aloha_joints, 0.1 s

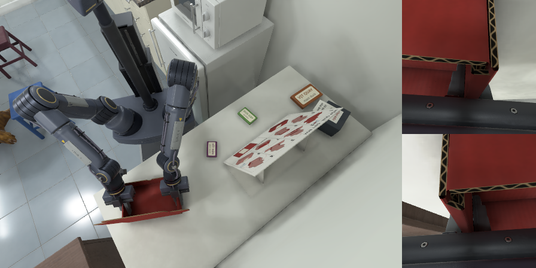R joints -18 27 -2 110 -70 29 73, 539 -139 27, 58 -4 -81, 7 100 0, 9. L joints -30 32 -13 105 -55 24 59, 552 85 23, 57 -4 -82, 6 100 0, 9. Torso joints 352. Base. Camera 670 211 920, -41 3 -91, 21 97 -6
[-0.527, 0.561, -0.220, 1.839, -0.952, 0.416, 1.023, 0.09, -0.310, 0.464, -0.028, 1.926, -1.216, 0.512, 1.275, 0.08, 0.352, 0.000, 0.000, 0.000]

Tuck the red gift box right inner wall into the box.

[-0.562, 0.572, -0.266, 1.854, -1.002, 0.376, 1.088, 0.07, -0.328, 0.491, -0.064, 1.945, -1.287, 0.477, 1.355, 0.08, 0.350, 0.000, 0.000, 0.000]
